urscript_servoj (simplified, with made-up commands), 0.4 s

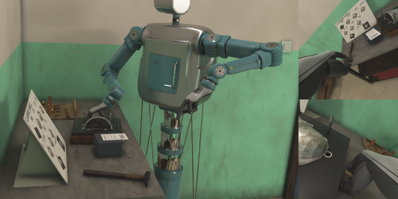R joints 9 42 -54 114 -9 -90 120, 349 -263 840, 17 11 -98, 54 -84 0, 12, tips 17 28 106, 17 66 107, 6 44 74. L joints 60 93 -75 128 62 -41 29, 379 359 1052, 0 0 -100, -95 30 0, 0, tips 33 -78 95, 29 -110 121, 5 -40 64. Torso joints 423. Base. Camera 1724 1170 1535, -76 -59 -26, -63 78 6
right: servoj([0.1657, 0.7293, -0.9395, 1.9983, -0.1558, -1.5653, 2.0875])
right: rq_move(223)
right: set_thumb([0.017, 0.028, 0.106])
right: set_index([0.017, 0.066, 0.107])
right: set_middle([0.006, 0.044, 0.074])
left: servoj([1.0535, 1.6239, -1.3099, 2.2406, 1.0905, -0.7160, 0.5087])
left: rq_move(255)
left: set_thumb([0.033, -0.078, 0.095])
left: set_index([0.029, -0.110, 0.121])
left: set_middle([0.005, -0.040, 0.064])
set_torso([0.423])
set_base([0.000, 0.000, 0.0000])

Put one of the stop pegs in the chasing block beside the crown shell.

right: servoj([0.1626, 0.7220, -0.9418, 1.9738, -0.1624, -1.5461, 2.0924])
right: rq_move(222)
right: set_middle([0.006, 0.044, 0.075])
left: servoj([1.0537, 1.6228, -1.3096, 2.2402, 1.0901, -0.7171, 0.5091])
set_base([0.000, 0.000, -0.0002])
